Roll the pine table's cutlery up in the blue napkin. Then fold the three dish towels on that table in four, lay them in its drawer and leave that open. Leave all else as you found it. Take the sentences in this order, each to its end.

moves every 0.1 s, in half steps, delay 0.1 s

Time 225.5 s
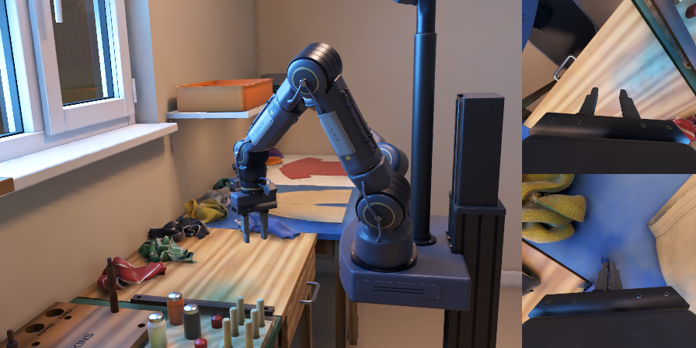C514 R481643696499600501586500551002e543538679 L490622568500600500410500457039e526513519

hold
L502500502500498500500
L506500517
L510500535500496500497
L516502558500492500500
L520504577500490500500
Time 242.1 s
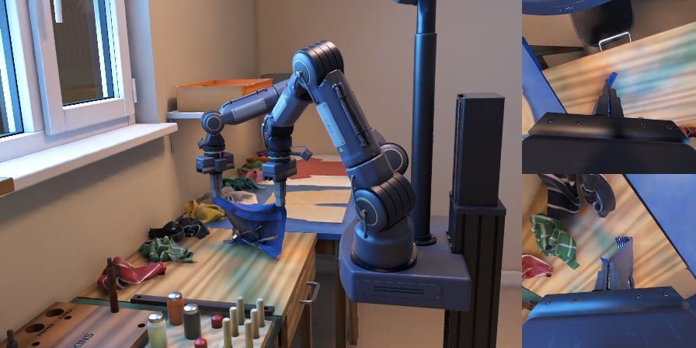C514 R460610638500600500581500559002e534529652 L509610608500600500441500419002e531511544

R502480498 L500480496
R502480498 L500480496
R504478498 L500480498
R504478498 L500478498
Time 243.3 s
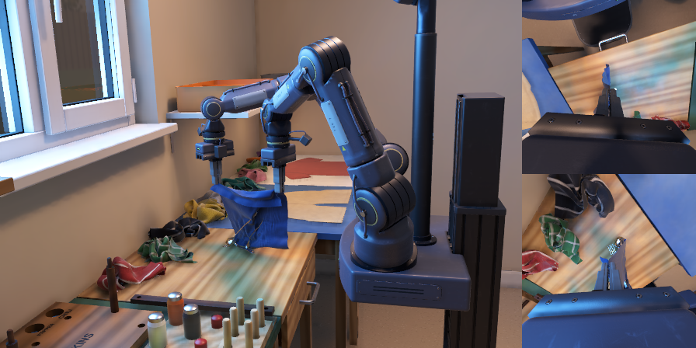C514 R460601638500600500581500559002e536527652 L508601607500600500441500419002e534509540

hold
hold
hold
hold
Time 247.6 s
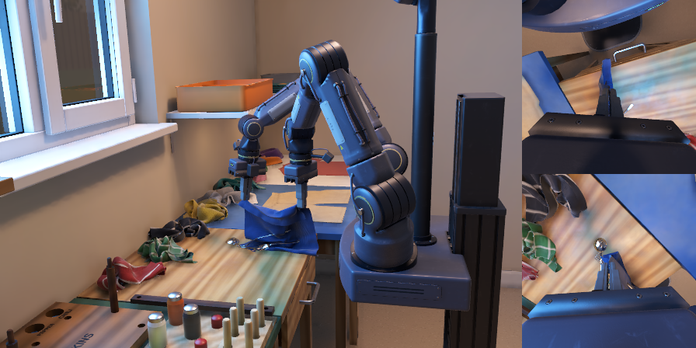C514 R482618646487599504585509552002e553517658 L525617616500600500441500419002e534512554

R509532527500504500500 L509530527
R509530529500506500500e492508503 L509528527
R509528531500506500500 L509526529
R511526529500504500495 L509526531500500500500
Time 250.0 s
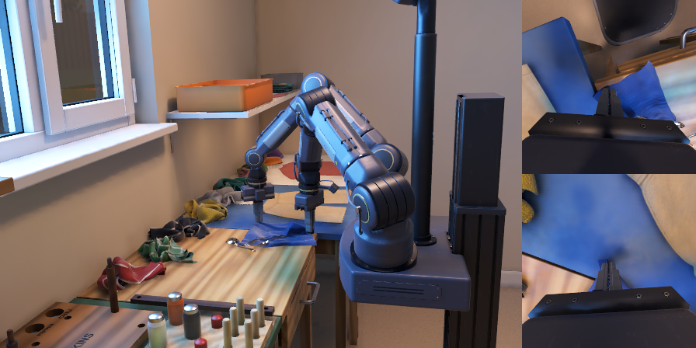C514 R491649685500600500596500527002e545534675 L534648655500600500441500419002e534540594

L502498498500500500514
hold
hold
hold
hold
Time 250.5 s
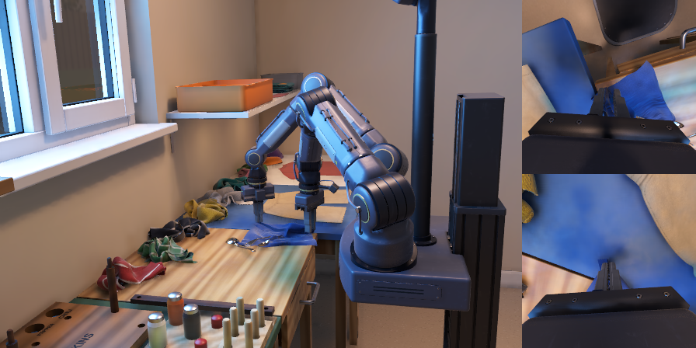C514 R491649685500600500596500527002e545533675 L534648655500600500441500419016e534540594

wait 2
L497482492500496502504
L490464485500492502506
L480452478500484500500
L469452472500474500500
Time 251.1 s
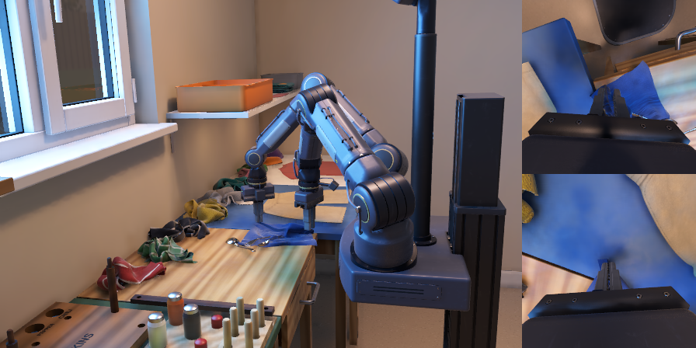C514 R491649685500600500596500527002e545533675 L532643653499600500444500417016e534535590

L463464472500470500500
L458476475500468500500
L458484479500466500500
L460488482500466500500
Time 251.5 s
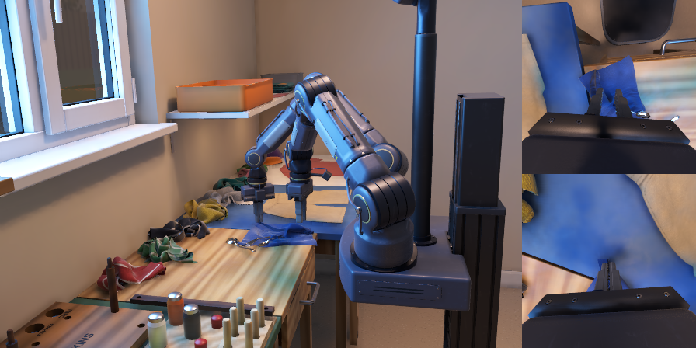C514 R491649685500600500596500527002e545534675 L524636647500600500465500406022e533531585

L459490485500466500500
L459492485500466500500
L461494488500468500500
L459496491500466502500
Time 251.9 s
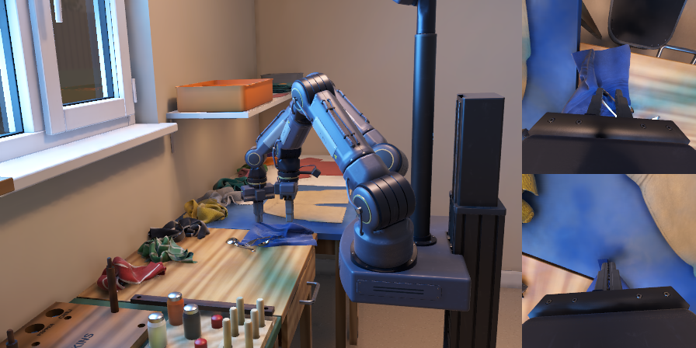C514 R491649685500600500596500527002e545533675 L515635644500600500490500400022e531530583

L460498494502466502500
L460500494502468500500
L460504494500468500500
L460508496500466500500
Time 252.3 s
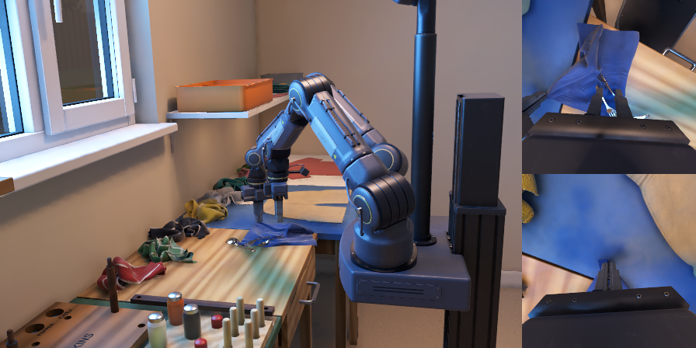C514 R491649685500600500596500527002e545533675 L505635643500600500515500401022e529532583

L462510498500466500500
L462512498500466500500
L464518498500466502500
L468522500502468502500
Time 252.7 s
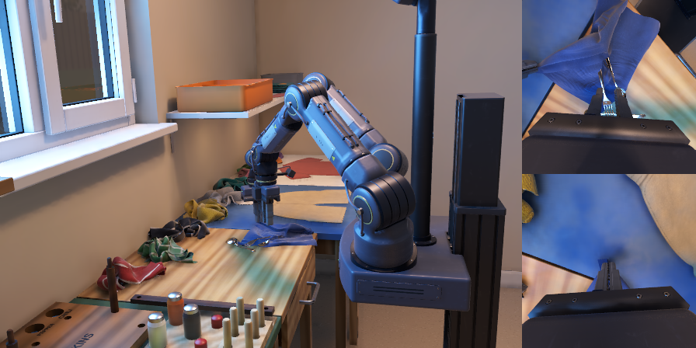C514 R491649685500600500596500527002e545533675 L497637643500600500540500408022e526536586

L478530500502476500500
L488532501500486500500
L496522500500494500500
hold
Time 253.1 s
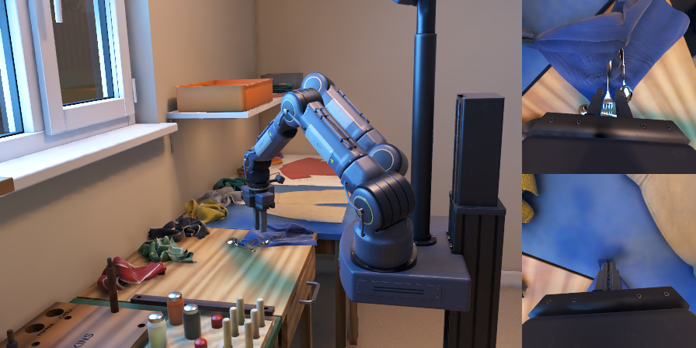C514 R491649685500600500596500527002e545533675 L492644644500600500554500416022e524540588

hold
hold
hold
L500502498
L500506496
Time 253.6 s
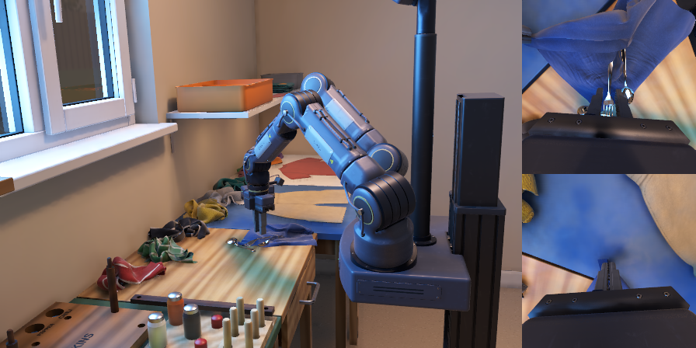C514 R491649685500600500596500527002e545533675 L492644644500600500554500416022e524540588

L500512496
L500516496
L500518498
L500516498
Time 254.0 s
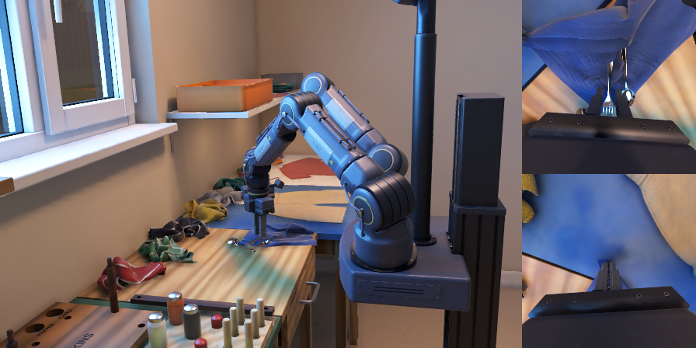C514 R491649685500600500596500527002e545533675 L492647644500600500554500416022e524542589

L500512498
L500508498
L502504498
hold
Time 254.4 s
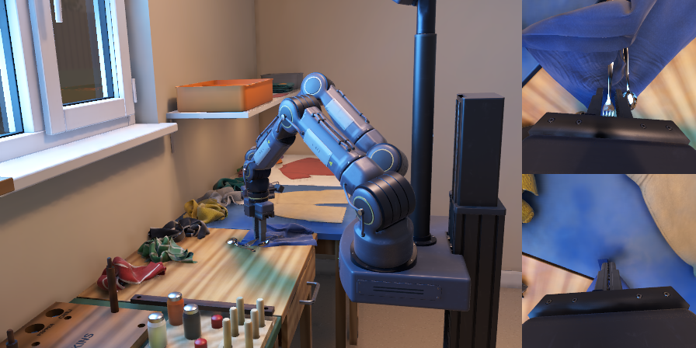C514 R491649685500600500596500527002e545533675 L492650644500600500554500416022e523543590

hold
hold
L500498498
hold
hold
L500498498
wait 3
L500498498500500500478
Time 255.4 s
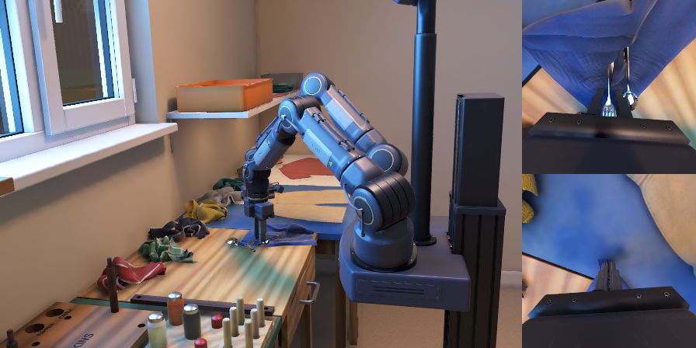C514 R491649685500600500596500527002e545533675 L492650644500600500554500416022e523543590

hold
hold
L502498496
hold
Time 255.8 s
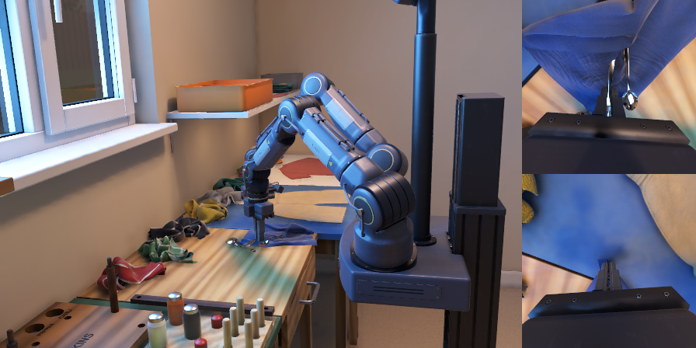C514 R491649685500600500596500527002e545533675 L492650644500600500554500416006e523543590

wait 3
L500496498
L496494496500496500500
L495492493
L495490491500496500500
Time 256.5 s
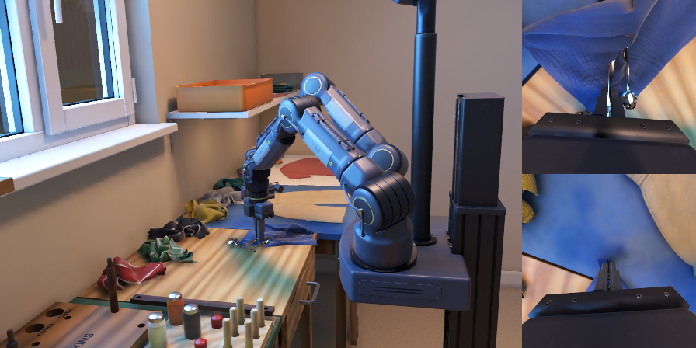C514 R491649685500600500596500527002e545533675 L491650643500600500555500417006e523543589

L495490491500494500500
L493490493500494500500
L495492493500496500500
L495492493500496502500
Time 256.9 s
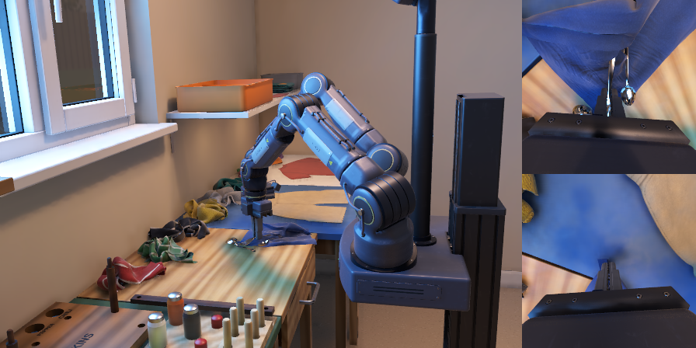C514 R491649685500600500596500527002e545533675 L490648642500600500558500419006e523542588

L495492491500494502500
L495492491500494500500
L493494489500494500500
L493494489500494500500
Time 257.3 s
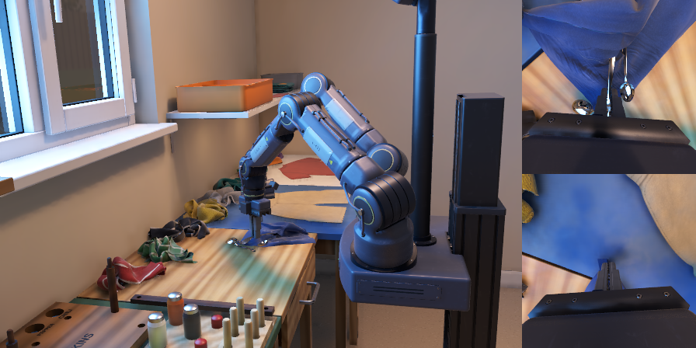C514 R491649685500600500596500527002e545533675 L488647641500600500562500421006e523541588

L493494489500492500500
L493494489500492500500
L493496489500492500500
L495496489500494500500
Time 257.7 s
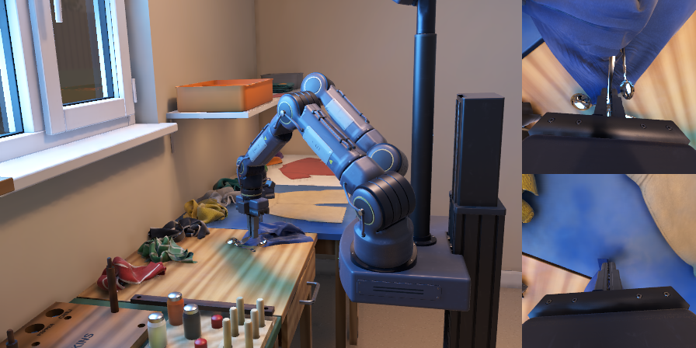C514 R491649685500600500596500527002e545533675 L486646639500600500566500425006e522540587

L495496489500494500500
L495496489500492500500
L493496489500492500500
L493496489500492500500
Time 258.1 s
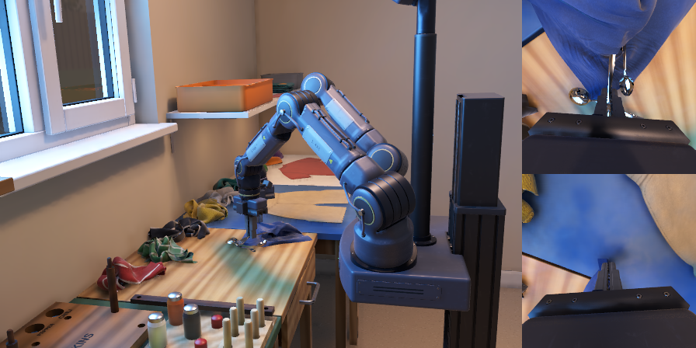C514 R491649685500600500596500527002e545533675 L485645637500600499570500429006e522540586

L495496489500492500500
L495496489502492500500
L493496489502494502500
L493496489500494502500
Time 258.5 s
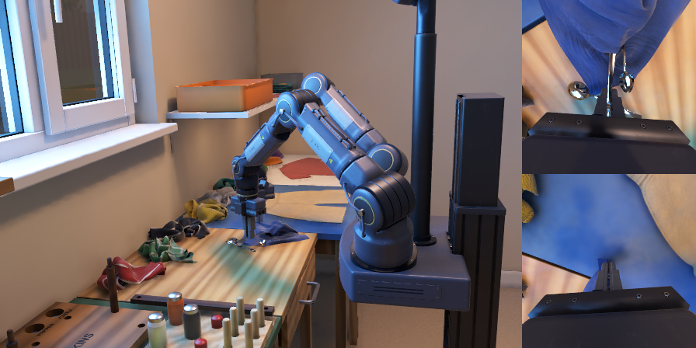C514 R491649685500600500596500527002e545533675 L483645635500600500574500433006e521539585

L495496489500492500500
L495496487500492500500
L495498487500492500500
L495498489500492500500
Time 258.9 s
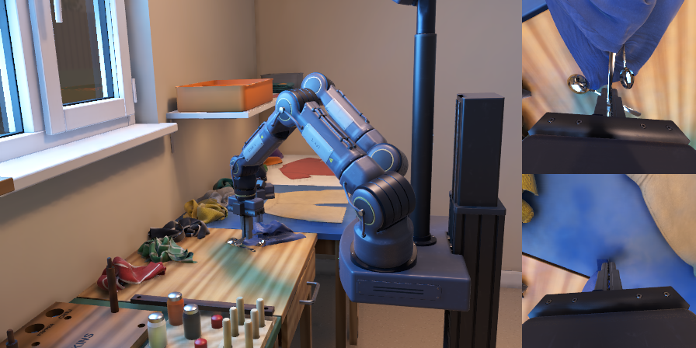C514 R491649685500600500596500527002e545533675 L482645633499600500578500438006e521538584

L495496487500492500500
L495496487500494500500
L495498487500494500500
L495498487500492500500
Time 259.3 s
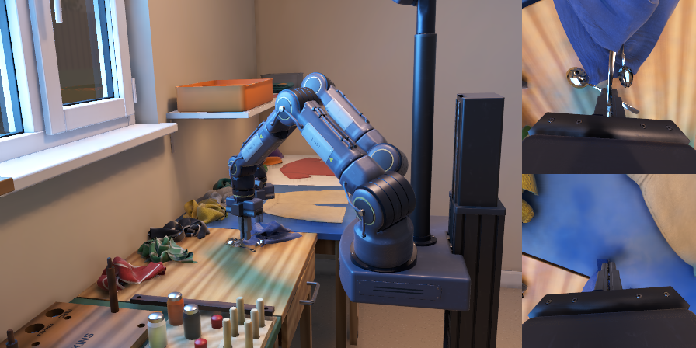C514 R491649685500600500596500527002e545533675 L481644631500600500581500442006e521538583

L495498487500492500500
L495498487500494500500
L495498487500494500500
L495498487500494500500
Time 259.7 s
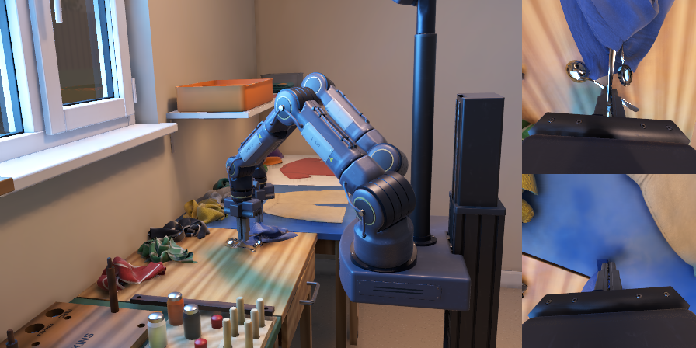C514 R491649685500600500596500527002e545533675 L479644629500600500585500447006e520537582

L498498486500494500500
L498498486500494500500e493498491
L495498487500494500500e493500493
L495498487500494500500e494500495
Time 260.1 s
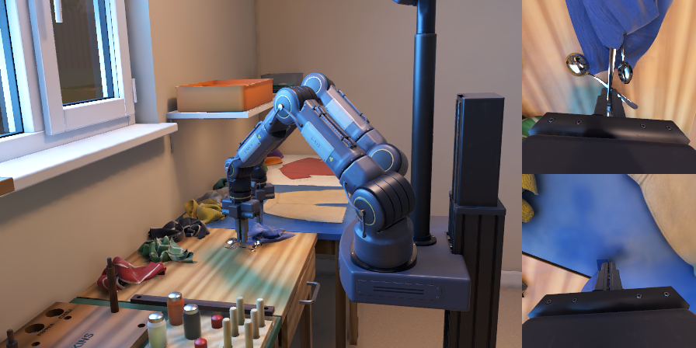C514 R491649685500600500596500527002e545533675 L478644627500600500587500451006e520536581

L496498485498494500500e496500496
L496498483498494500500
R502498500 L496498485500494502500
L496498483500494502500
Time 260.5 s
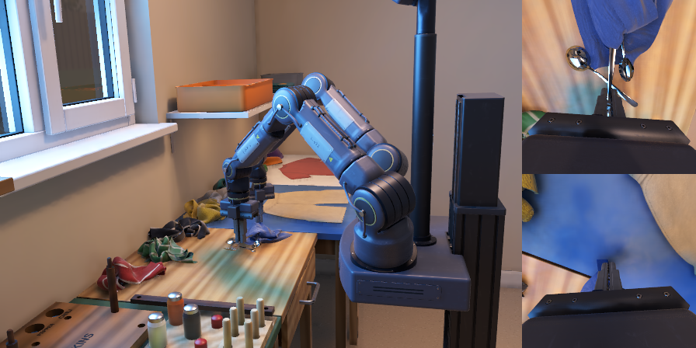C514 R491649685500600499596500527002e545533675 L477644625500600500590500456006e519536580

R502498498500500500500 L502498498500502500500
hold
hold
hold
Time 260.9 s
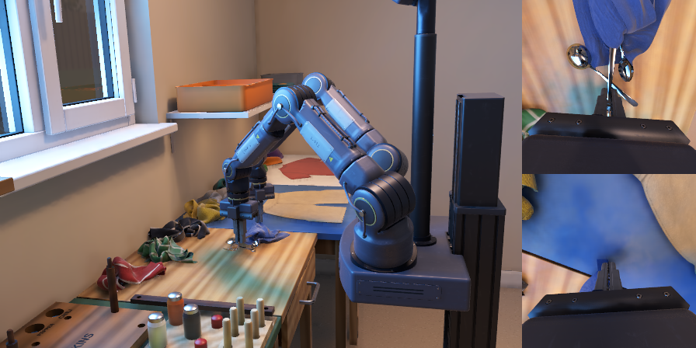C514 R491649684500600499596500527002e545534675 L477644625500600500590500456006e519536580

hold
hold
hold
L500498496498502500500
L501496492498500500500
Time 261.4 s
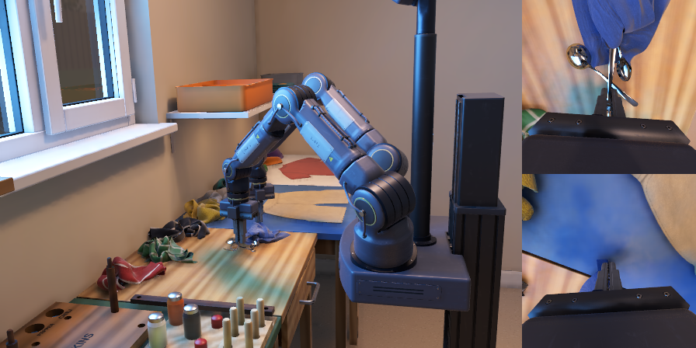C514 R491649684500600499596500527002e545534675 L477644624500600500590500456006e519536580

L501498490500498500500
L499498490500498500500
L497498488500496500500
L499498488
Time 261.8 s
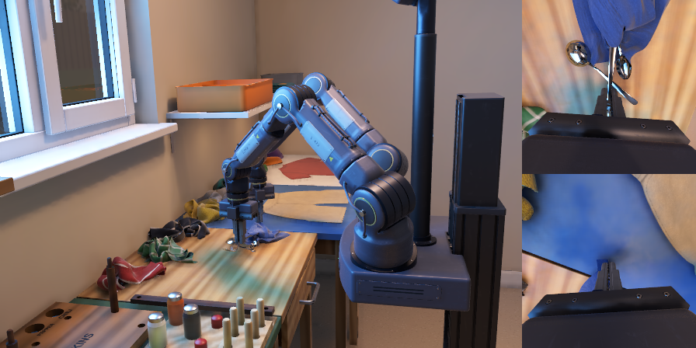C514 R491649684500600499596500527002e545534675 L477644623500600500591500458006e519536579

L499498488498498500500
L499498488498496500500
L499498488
R502498502 L500498486500498500500
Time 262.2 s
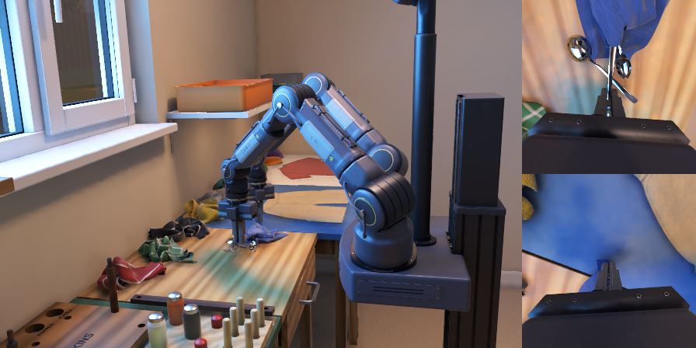C514 R491649684500600498596500527002e545534675 L477644622500600500592500461006e519535579

L498498486500496500500
L498498486498496500500
L498498486498496500500
L498498484
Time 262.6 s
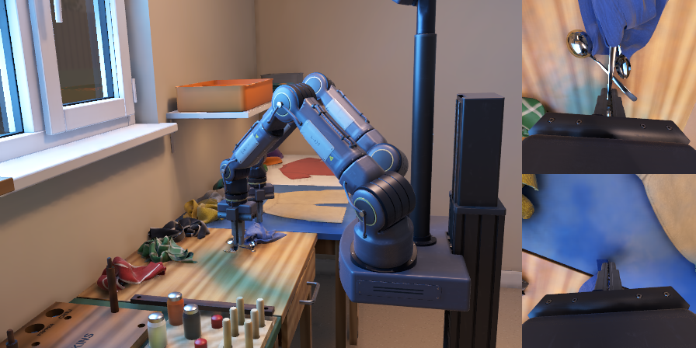C514 R491649684500600498596501527002e545534676 L476644620500600500593500464006e519535578

L498498484498498502500
R502498498500500500500 L502498498500500500500
L502498500
hold
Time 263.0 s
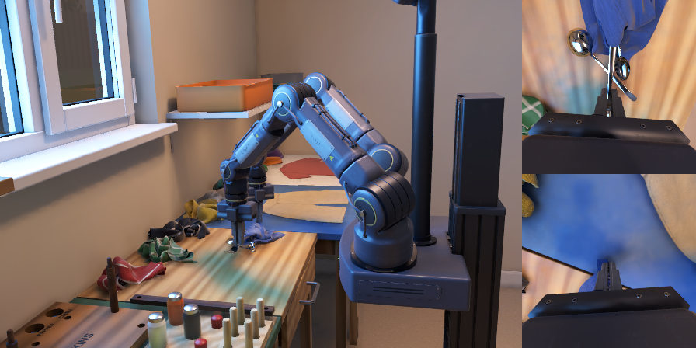C514 R490648683500600497596501527002e545534676 L476644620500600501594500465006e519534578

hold
L501498494498500502500
hold
hold
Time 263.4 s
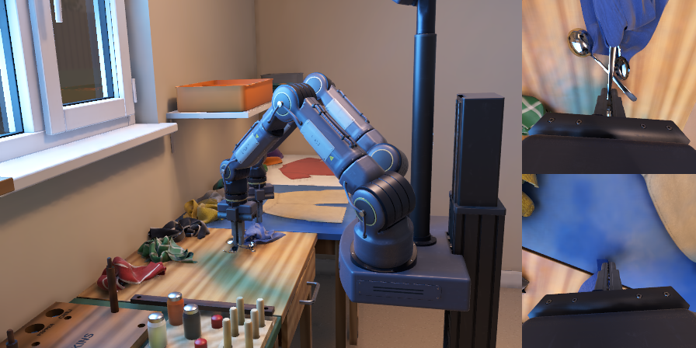C514 R490648683500600497596501527002e545534676 L476644620500600500594500465006e519534578

hold
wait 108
L499498490498498500500
L498498486
L498498484498498500500
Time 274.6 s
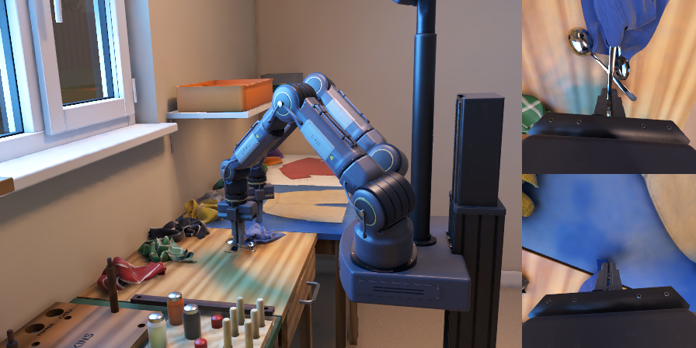C514 R490648683500600497596501527002e545534676 L476644620500600500594500466006e519534578

L498498484498496500500
L498498484
L498498484498498502500
L498498482498496502500
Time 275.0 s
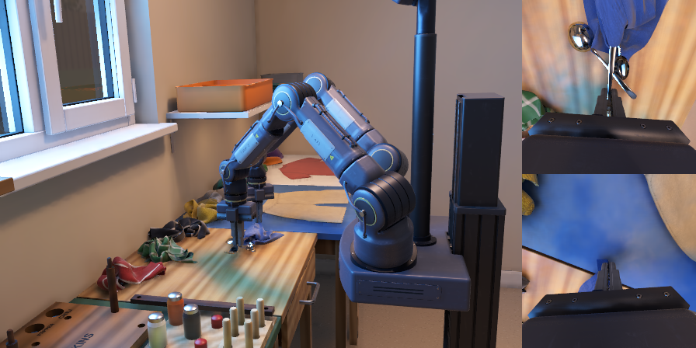C514 R490648683500600496596501527002e545534676 L476644618500600500595500468006e519534577

L498498482
L498498482498496500500
L498498480
L496498479498496500500
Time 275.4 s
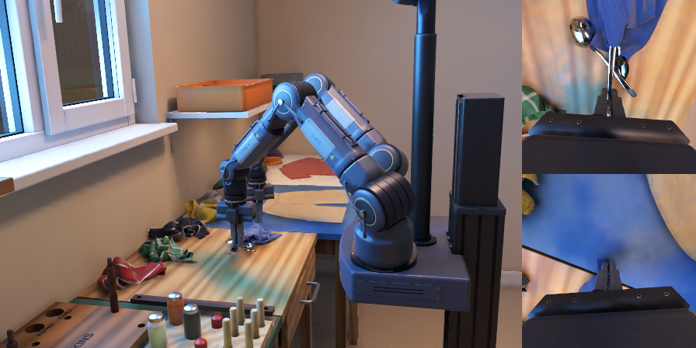C514 R490648682499600496596502527002e545534676 L476644616500600500596500471006e519533577

L496498479
R502498498500500500500 L502498498500500500500
L502498502498500502500
hold
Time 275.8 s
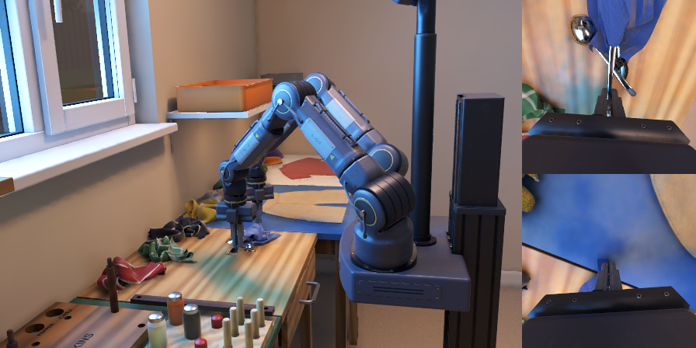C514 R490648681499600495596502527002e545534676 L476644617500600500596500472006e520533577

hold
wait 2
L499498492498500500500
R503498508
R505498511504500498500
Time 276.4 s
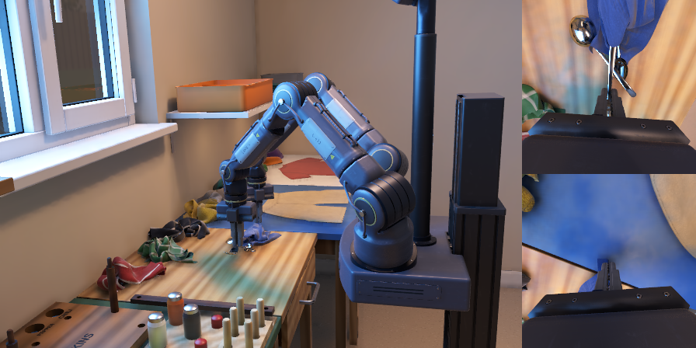C514 R490648682499600495596502528002e545534676 L476644617500600500596500472006e520533577

R505498513
R504498515
R506498515
R506498515506500501500
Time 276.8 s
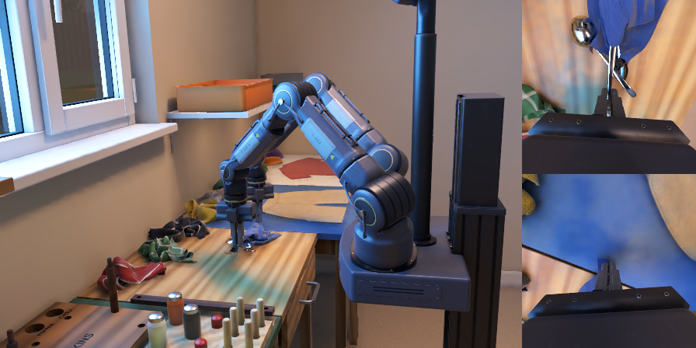C514 R490648683500600495596502528002e546534677 L476644617500600500596500472006e520533577

R506498517
R506498519506502499500
R506498519
R506498519506500499500 L497500488
